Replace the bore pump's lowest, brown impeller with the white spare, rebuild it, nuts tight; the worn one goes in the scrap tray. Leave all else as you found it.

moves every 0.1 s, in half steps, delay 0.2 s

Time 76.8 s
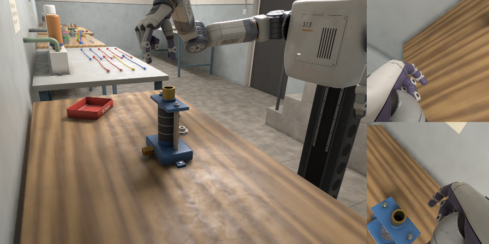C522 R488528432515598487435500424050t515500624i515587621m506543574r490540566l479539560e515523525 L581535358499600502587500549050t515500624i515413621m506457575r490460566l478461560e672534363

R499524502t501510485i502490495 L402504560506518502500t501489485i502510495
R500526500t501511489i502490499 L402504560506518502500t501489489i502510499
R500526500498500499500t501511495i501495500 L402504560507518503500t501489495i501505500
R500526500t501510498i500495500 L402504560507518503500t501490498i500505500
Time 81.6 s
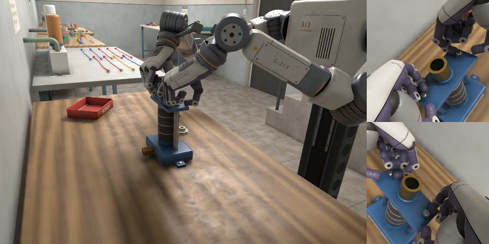C522 R490555434516598485434499425011t517530607i517568609m506543574r490540566l478539559e519539535 L501555409500598520600500499010t518471606i518434608m506457574r490460566l478461560e600542390

R457500523 L486498548
R480500546 L518498545
R505504548t495501499 L536502528t504500500
R528504521t494502499 L529504482
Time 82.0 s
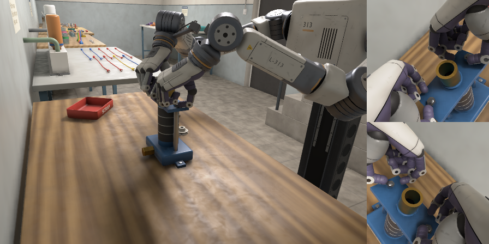C522 R487554430516598486435500424011t524528608i518565608m506543574r490540566l478539559e519537529 L498555410500598521600500499010t516471606i518436608m506457574r490460566l478461560e597539392

R544500480 L512500453
R522498453t500499500 L483498458
R494500454t501500500 L465500476
R464500487i500498499 L467500521
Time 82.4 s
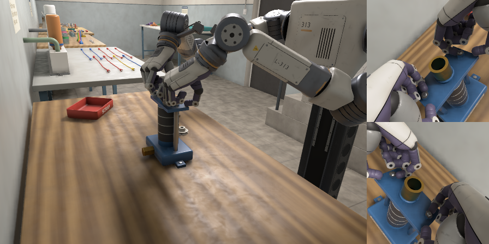C522 R491555434516598486434500425011t517530606i517568609m506543574r490540566l478539559e519539534 L501555408500598520600500499011t518471606i518434608m506457574r490460566l478461560e600542390

R456500522 L484500547
R480500546e494496539 L519500543
R505502548t495502499 L536502527t504499500
R531504518 L530504480t501499500
